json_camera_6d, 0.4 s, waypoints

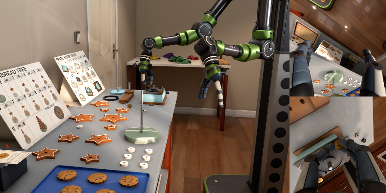R 19 -79 1766, 15 86 49, 48 -50 72, 10, tips 0 -15 146, 12 12 147, -12 13 147. L 284 13 1248, -1 97 25, 35 24 -91, 126, tips 0 75 145, 12 -74 147, -12 -74 147. Base. Camera 1302, 1 -97 -25
{"right": {"position": [0.019, -0.079, 1.766], "rotation": [-0.866, -0.125, 0.484, 0.476, -0.503, 0.721], "gripper": 0.010, "thumb": [0.000, -0.015, 0.146], "index": [0.012, 0.012, 0.147], "middle": [-0.012, 0.013, 0.147]}, "left": {"position": [0.284, 0.013, 1.248], "rotation": [0.937, -0.081, 0.339, 0.348, 0.236, -0.907], "gripper": 0.126, "thumb": [0.000, 0.075, 0.145], "index": [0.012, -0.074, 0.147], "middle": [-0.012, -0.074, 0.147]}, "base": [0.000, 0.000, 0.000]}

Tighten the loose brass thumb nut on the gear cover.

{"right": {"position": [0.014, -0.080, 1.769], "rotation": [-0.390, -0.230, 0.892, 0.882, -0.373, 0.290], "gripper": 0.000, "thumb": [0.000, -0.002, 0.141], "index": [0.012, 0.005, 0.144], "middle": [-0.012, 0.002, 0.143]}, "left": {"position": [0.285, 0.013, 1.249], "rotation": [0.937, -0.080, 0.339, 0.348, 0.235, -0.907], "gripper": 0.126, "thumb": [0.000, 0.075, 0.145], "index": [0.012, -0.074, 0.147], "middle": [-0.012, -0.074, 0.147]}, "base": [0.000, 0.000, 0.000]}
